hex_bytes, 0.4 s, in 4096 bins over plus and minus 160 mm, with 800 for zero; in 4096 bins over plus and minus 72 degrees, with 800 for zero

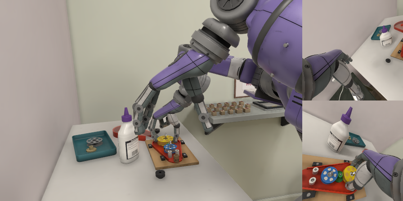R 30 328 806, 0 100 0, -94 0 35, 49, tips 15 12 124, 23 77 125, 6 77 125, -11 43 56. L 34 153 435, 0 100 0, 98 0 -20, 96, tips 15 12 123, 21 -106 124, 4 -106 125, -13 -107 122. Base. Camera 1261, -1 23 97, 100 5 0

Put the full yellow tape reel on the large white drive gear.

8008008007FC8027FA77D7F172681580E86B80A80087A819800800800800800800800800800000800800800800800800800800800800800800800800800
